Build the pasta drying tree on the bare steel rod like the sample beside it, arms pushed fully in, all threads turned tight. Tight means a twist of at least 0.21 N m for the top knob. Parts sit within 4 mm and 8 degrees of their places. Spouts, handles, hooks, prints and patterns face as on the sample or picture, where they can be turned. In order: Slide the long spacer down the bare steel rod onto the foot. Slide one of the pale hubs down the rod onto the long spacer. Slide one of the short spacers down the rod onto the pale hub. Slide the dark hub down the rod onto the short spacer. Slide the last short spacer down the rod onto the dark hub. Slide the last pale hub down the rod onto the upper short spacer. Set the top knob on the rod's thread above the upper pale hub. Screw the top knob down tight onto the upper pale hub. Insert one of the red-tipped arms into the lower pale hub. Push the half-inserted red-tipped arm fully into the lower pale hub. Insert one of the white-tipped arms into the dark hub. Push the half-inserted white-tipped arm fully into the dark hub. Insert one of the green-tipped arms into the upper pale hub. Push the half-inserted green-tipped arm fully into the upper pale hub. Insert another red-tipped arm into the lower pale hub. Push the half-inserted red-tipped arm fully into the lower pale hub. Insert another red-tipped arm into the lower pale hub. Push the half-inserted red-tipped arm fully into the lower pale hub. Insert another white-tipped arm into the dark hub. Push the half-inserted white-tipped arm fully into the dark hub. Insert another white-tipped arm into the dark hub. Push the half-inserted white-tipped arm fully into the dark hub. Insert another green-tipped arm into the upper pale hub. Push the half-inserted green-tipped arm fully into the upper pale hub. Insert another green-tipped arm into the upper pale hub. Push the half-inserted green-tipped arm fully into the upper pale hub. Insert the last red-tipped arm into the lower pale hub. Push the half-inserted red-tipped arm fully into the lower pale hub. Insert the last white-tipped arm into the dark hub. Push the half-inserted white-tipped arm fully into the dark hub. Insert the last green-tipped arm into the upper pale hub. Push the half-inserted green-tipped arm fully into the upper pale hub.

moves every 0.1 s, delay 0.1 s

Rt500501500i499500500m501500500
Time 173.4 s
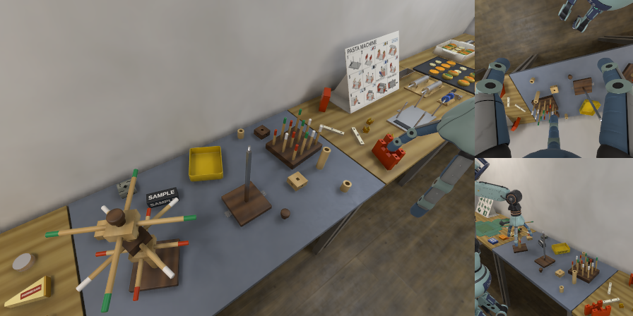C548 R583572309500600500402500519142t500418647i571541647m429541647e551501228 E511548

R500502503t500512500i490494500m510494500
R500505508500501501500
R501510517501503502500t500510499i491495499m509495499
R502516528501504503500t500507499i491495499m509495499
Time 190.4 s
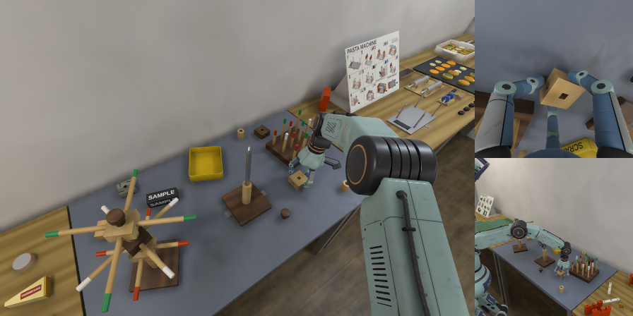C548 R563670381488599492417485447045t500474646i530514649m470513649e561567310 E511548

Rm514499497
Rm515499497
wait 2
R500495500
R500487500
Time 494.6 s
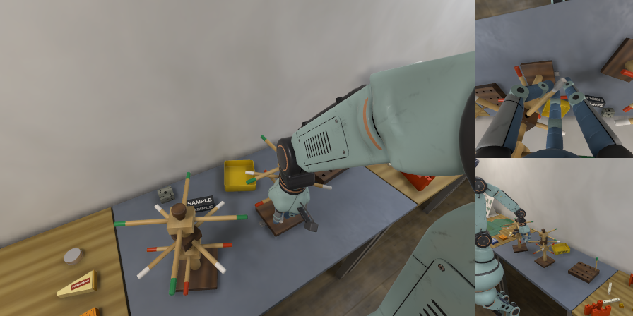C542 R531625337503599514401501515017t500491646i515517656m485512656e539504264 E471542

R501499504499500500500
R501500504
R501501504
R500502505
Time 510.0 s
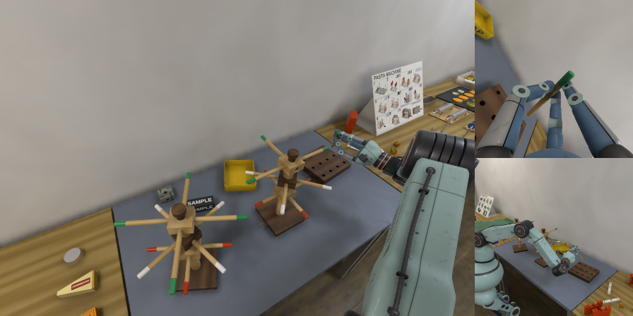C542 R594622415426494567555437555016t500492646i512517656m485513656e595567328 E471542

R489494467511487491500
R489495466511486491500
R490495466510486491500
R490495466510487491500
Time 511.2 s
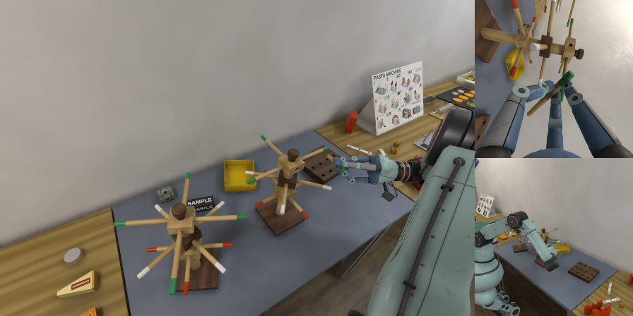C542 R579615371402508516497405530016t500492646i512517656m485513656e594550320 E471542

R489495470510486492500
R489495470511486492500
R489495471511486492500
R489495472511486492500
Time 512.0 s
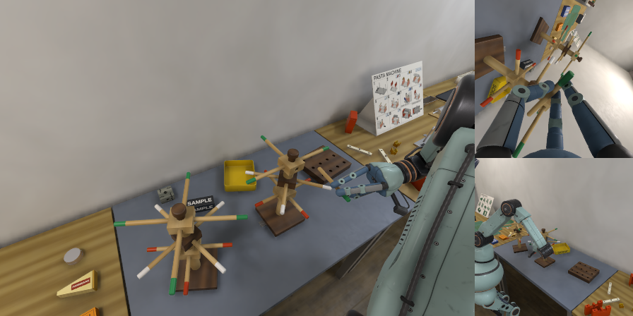C542 R570612345406531483470405492016t500492646i512517656m485513656e582533312 E471542

R486495481510486493500
R486496486509488493500
R486497493508490494500
R487498502506493496500
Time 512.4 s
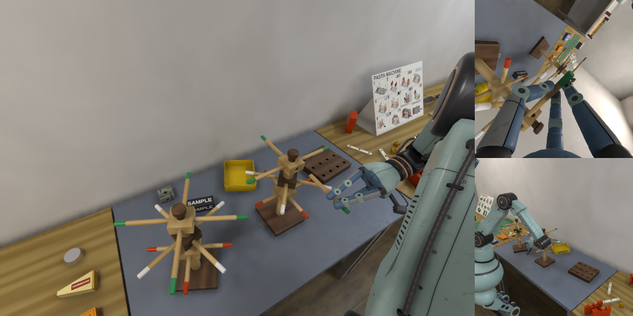C542 R564611336415544471463411472016t500492646i512517656m485513656e573524307 E471542

R488499510503496498500
R491499511501498499500
R495499508
R497499504
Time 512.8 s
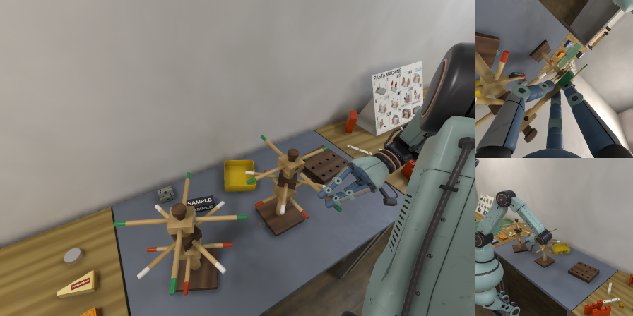C542 R559610338419549468462415464016t500492646i512517656m485513656e568523307 E471542

hold
hold
hold
R500500502
R500500503501500501500
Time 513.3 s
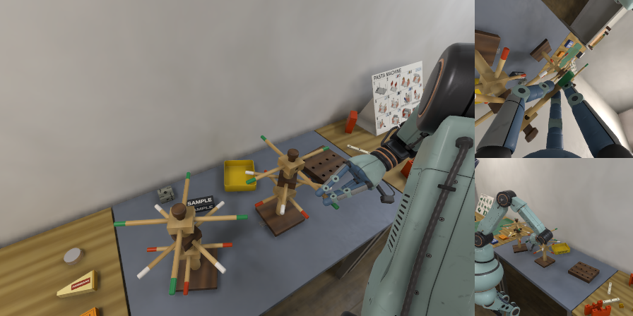C542 R558610340419550468462415464016t500492646i512517656m485513656e567523307 E471542

R500500504
R499499505
R497499504
R496500503
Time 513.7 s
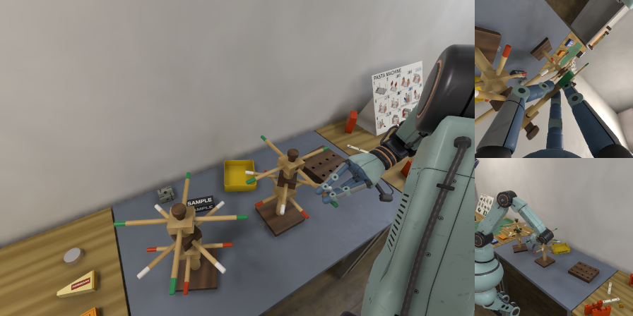C542 R558610341419549468463415463016t500492646i512517656m485513656e567523308 E471542

R496500504
R497499505
R497497504
R496496504
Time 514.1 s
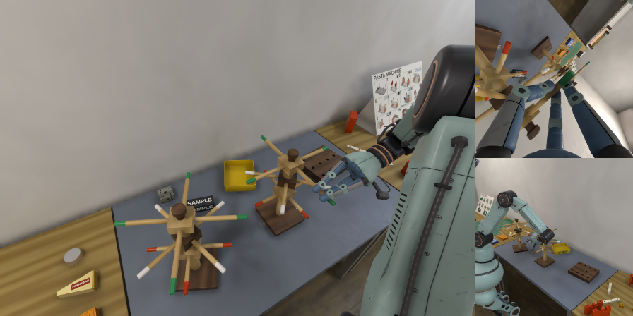C542 R557609343419549468463415463016t500492646i513517656m486513656e567524309 E471542

hold
hold
hold
Rt500495499
hold
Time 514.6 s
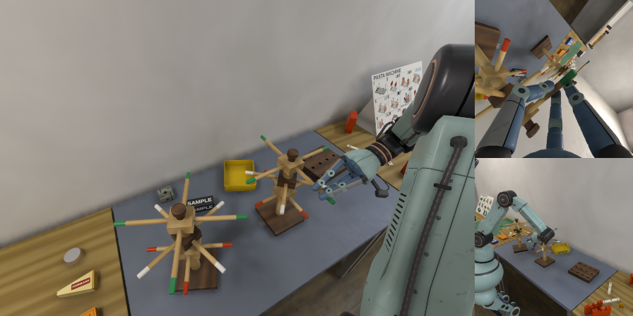C542 R556608343419549468463415463017t500492646i514518656m486513656e566523309 E471542

Rt500495499
Rt500495499i500498500m501497500
Rt500494499i501499500
Rt500494499i500499500m499499500
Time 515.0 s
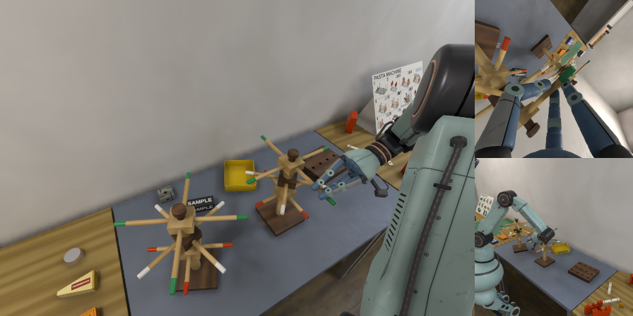C542 R556608344419549468463415463017t500486645i513513656m486509656e566523309 E471542

Rt500491501m499499500
Rt500489502
hold
hold
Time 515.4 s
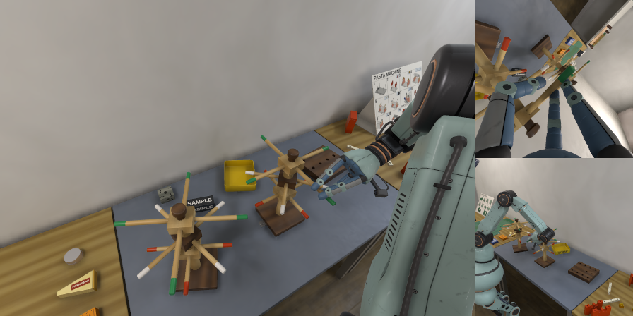C542 R556608344419549468463415463024t500475645i513513656m486509656e566523309 E471542

R500499499t500499500
R500498496
R506498487t500501500
R511498478
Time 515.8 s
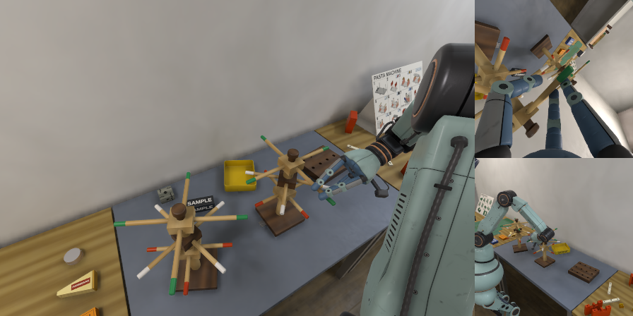C542 R556608343419549468463415463026t500471646i513512656m485508656e566523308 E471542

R509498483t500499500
R503500494500500500500
hold
hold
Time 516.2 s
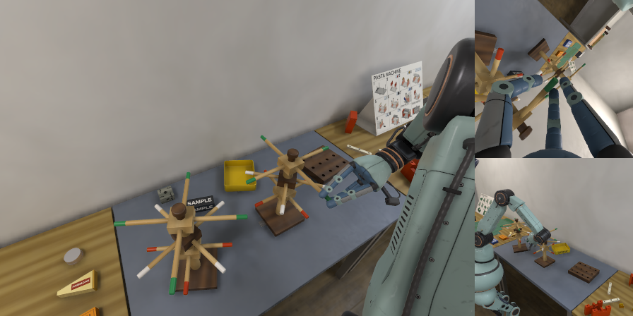C542 R559608337419549468463415463027t500471646i513512656m485508656e567521305 E471542

hold
R507499487
R512499477
R509499483
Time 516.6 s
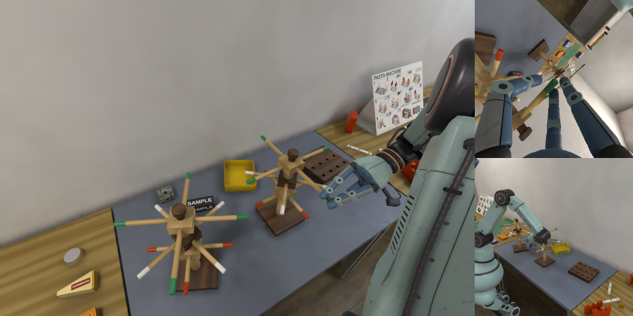C542 R560608335419549468463415463027t500470646i513512656m485508656e567521304 E471542

hold
hold
hold
R499498499498501499500
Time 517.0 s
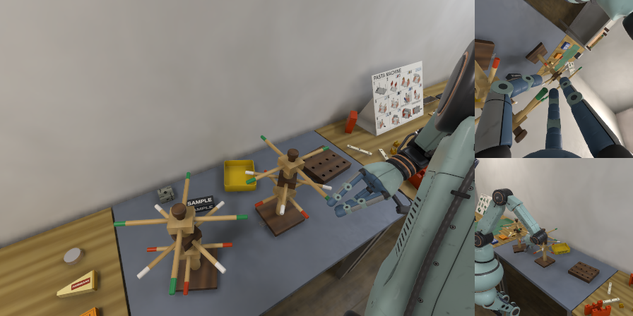C542 R562607330419549468463415463027t500470646i513512656m485508656e568519302 E471542

R498495498496502498500
R495492498494504498500
R494491498492505497500
R494492500494504497500
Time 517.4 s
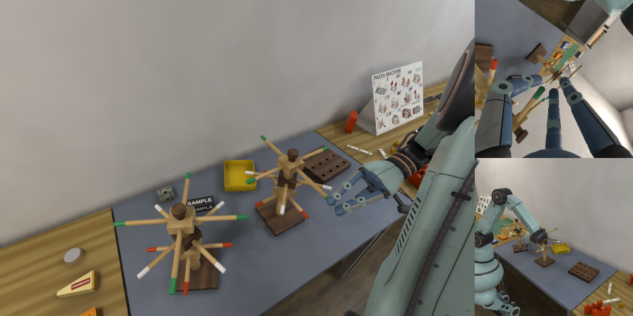C542 R561605330419549468460414469027t500470646i513512656m485508656e567518301 E471542

R495494503496502499500
R494497506
R494499509
R494499509t500499500
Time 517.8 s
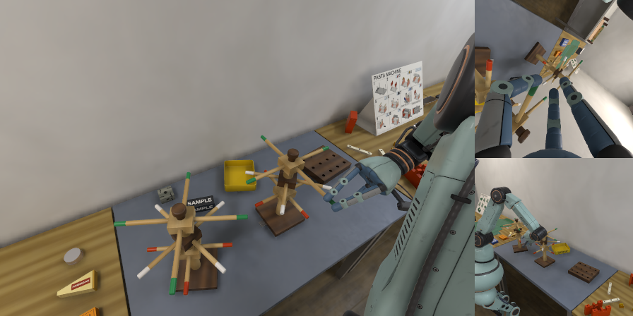C542 R559603331419549468457413477027t500470646i513512656m485508656e565517300 E471542

R493500511
R493501511
Rt500501500
hold
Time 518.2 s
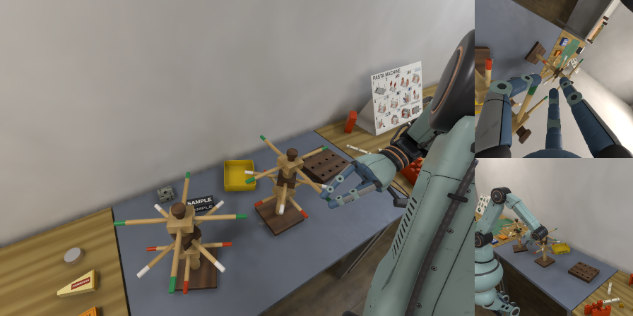C542 R557603333419549467456413478028t500469646i513512656m485508656e564518301 E471542

hold
R495499509t500501500
R493499512
R492499514
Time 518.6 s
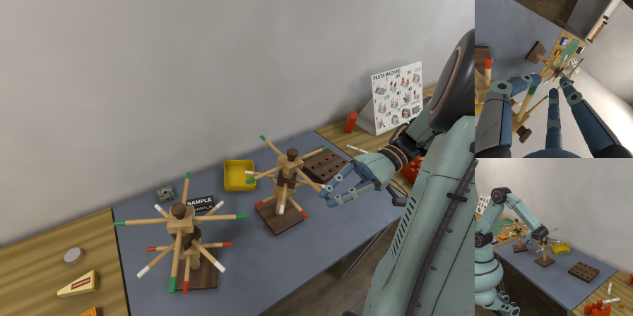C542 R557602334419549467456413479028t500469646i513512656m485508656e564518302 E471542

R492499514
R493500511
R494500511503500501500
R494501511
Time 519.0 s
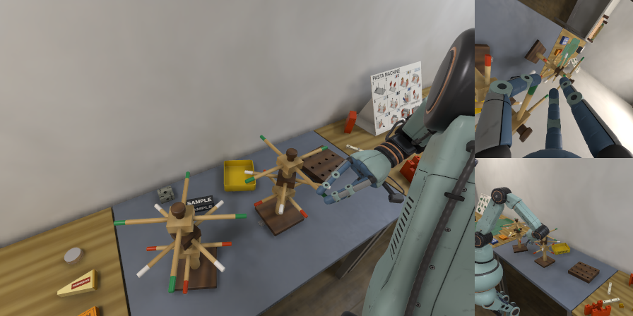C541 R555602336419549467455413480028t500468646i513512656m485508656e563518303 E471542

Rt500501500
R494501510
R497501506
R500500501
R506499495
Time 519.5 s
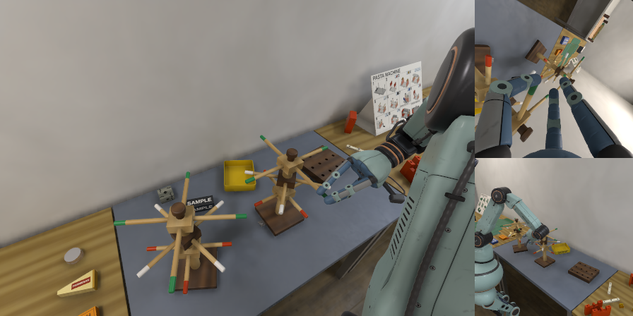C541 R556602335419549468455413480028t500469646i513512656m485508656e563518302 E471542

R513497490
R516497486
R515497485
R509498489
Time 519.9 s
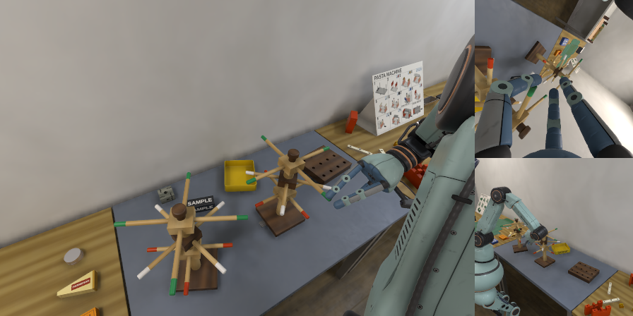C542 R561601330419549469456413477028t500469646i513512656m485508656e565517299 E471542

R505500493
hold
hold
hold
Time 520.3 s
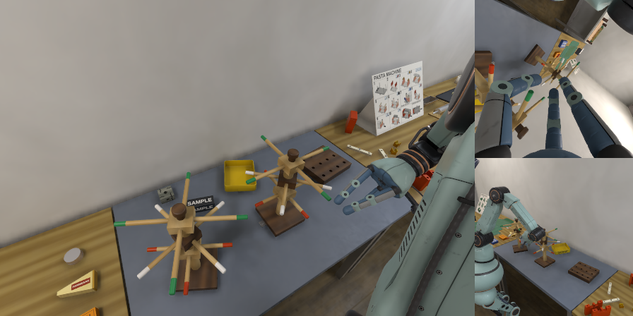C542 R564601327419549469456413477028t500469646i513512656m485508656e566516298 E471542

Rt500497501i504501501m497502501
Rt500485504i518509502m483510502
Rt500469505i538519499m463521499
Rt500461501i546523493m452528492
Rt500466497i541521490m459524489
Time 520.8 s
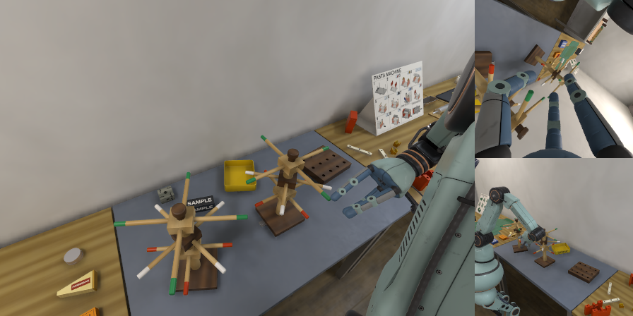C542 R564601327419549468456413477061t500453650i529520658m470517658e566517298 E471542

Rt500479495i527514489
R500500499i515508493
Rt500497499
Rt500499500
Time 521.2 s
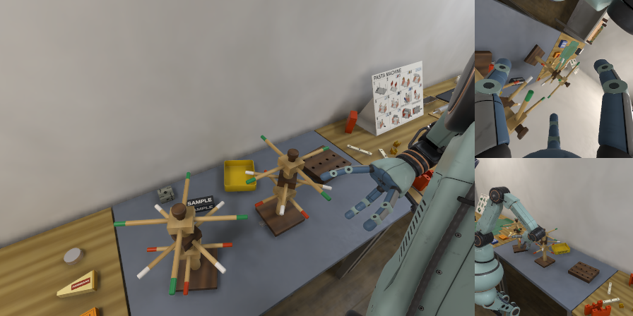C542 R564601327419549468456413477142t500419647i568540648m430540648e566516298 E471542

hold
hold
hold
hold
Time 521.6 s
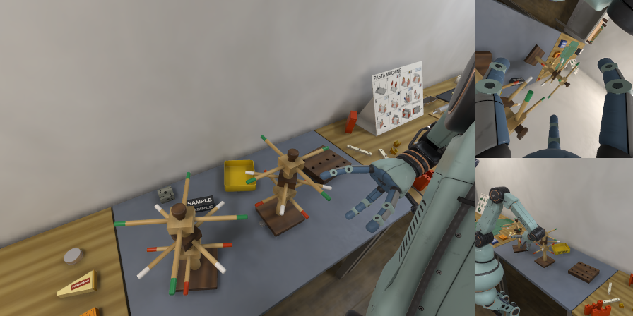C542 R564601327419549468456413477142t500418647i571541647m429541647e566516298 E471542

hold
hold
hold
hold
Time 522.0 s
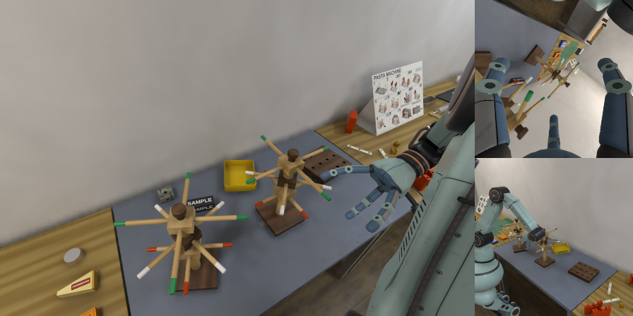C542 R564601327419549468456413477142t500418647i571541647m429541647e566516298 E471542

hold
hold
hold
hold
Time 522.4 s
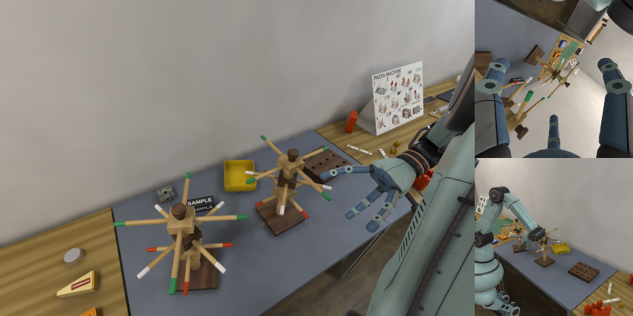C542 R564601327419549468456413477142t500418647i571541647m429541647e566516298 E471542

done
